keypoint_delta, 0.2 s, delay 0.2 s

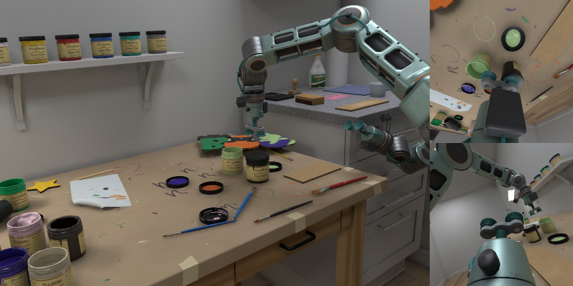R 401 287 1132, -82 -53 -20, -35 20 91, 40. L 110 313 1179, 1 100 4, 70 3 -71, 40. Camera 443, -1 27 96, 100 5 0

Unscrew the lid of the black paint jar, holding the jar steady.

R499516505559462476539447468 L502514463487498481512501500
